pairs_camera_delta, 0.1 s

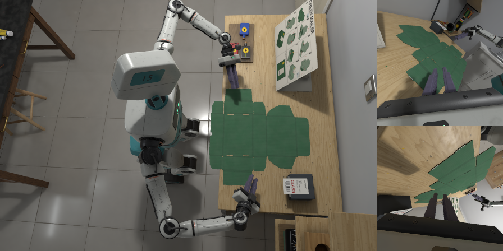R 315 263 1482, 37 -58 73, -73 -67 -16, 18. L 252 -212 1641, 24 96 13, -72 27 -64, 18. Base. Camera 1606, -11 -31 -94

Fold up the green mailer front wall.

R: position x=-12 y=-1 z=-11 rotation rx=+10.3 ry=-5.6 rz=+5.6 grip=+6 | L: position x=-52 y=+6 z=+1 rotation rx=-12.0 ry=-11.9 rz=-2.0 grip=+5 | base forward=+0 left=+0 turn_left=+0.0
